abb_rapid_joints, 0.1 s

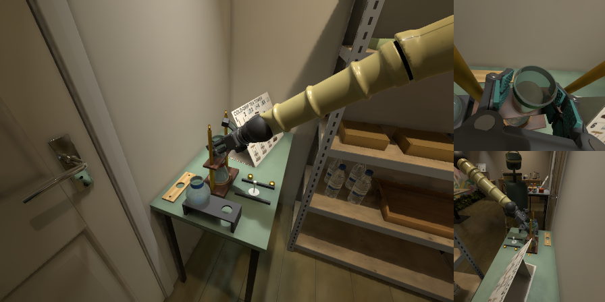R joints 142 26 33 118 30 6 102, 766 -3 889, 55 57 -60, 73 -69 1, 68. Torso joints 405. Head -3 33. Camera 140 -4 1273, 84 -4 -55, -5 -100 0
MoveAbsJ [142.4,26.2,32.7,117.8,29.7,6.4,101.7], vmax, fine, tool0;
g_MoveTo 68.2;
Set_torso [404.6];
Set_head [-3.0,33.0];

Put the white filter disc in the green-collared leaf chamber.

MoveAbsJ [144.7,28.4,31.2,120.5,29.5,6.2,101.0], vmax, fine, tool0;
